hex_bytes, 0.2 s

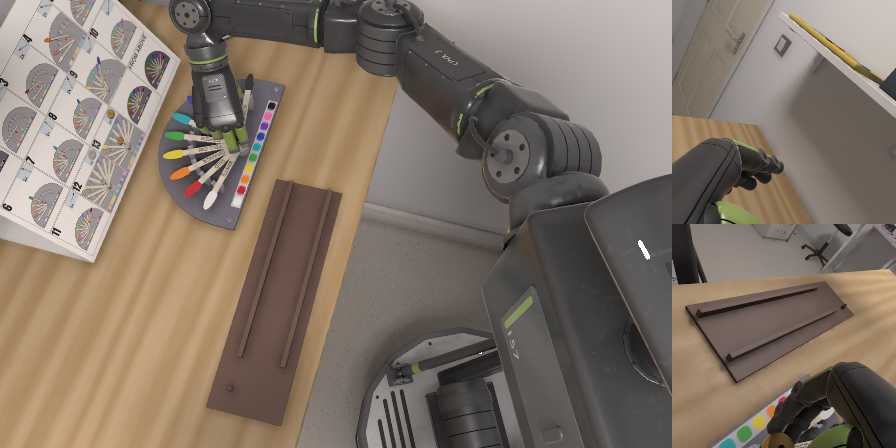R -178 970 558, 2 100 0, 18 0 -98, 19, tips 15 29 124, 24 63 125, 7 64 125, -11 43 56, -22 42 51. L -168 624 -102, -80 35 48, 51 -3 86, 96, tips 15 12 123, 21 -106 124, 4 -106 125, -13 -107 122, -28 -104 102. Base. Camera 1035, -1 93 37, 100 1 0

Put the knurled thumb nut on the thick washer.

8068018028127EFBB2F5C7FA7F38068008008007F780C80A800800800800800800800800800800800800000800800800800800800800800800800800800800800800800800800
